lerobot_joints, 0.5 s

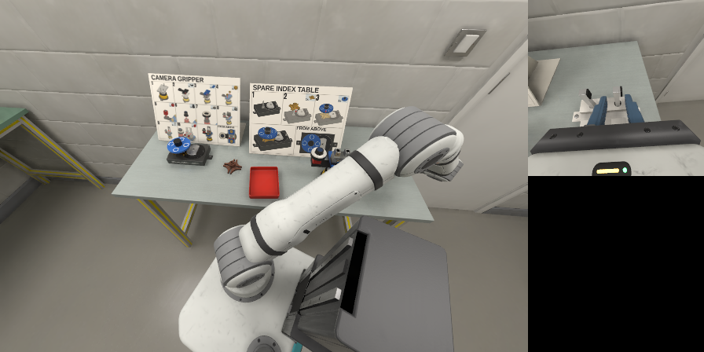R joints 130 49 81 -110 -48 68, -277 -650 72, 31 -72 -62, -92 -39 -1, 32. Torso joints 407. Base. Head -62 52. Camera -42 83 632, 29 -54 -79, -88 -47 0
{"j1.pos": 129.8, "j2.pos": 48.5, "j3.pos": 80.5, "j4.pos": -109.8, "j5.pos": -48.4, "j6.pos": 68.5, "grip.pos": 29, "t1.pos": 407.2, "forward.pos": 0.0, "left.pos": 0.0, "turn_left.pos": 0.0, "pan.pos": -62.1, "tilt.pos": 51.9}

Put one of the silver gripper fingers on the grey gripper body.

{"j1.pos": 128.6, "j2.pos": 52.1, "j3.pos": 78.4, "j4.pos": -107.9, "j5.pos": -47.1, "j6.pos": 66.9, "grip.pos": 29, "t1.pos": 407.2, "forward.pos": 0.2, "left.pos": 0.0, "turn_left.pos": 0.0, "pan.pos": -62.1, "tilt.pos": 51.9}
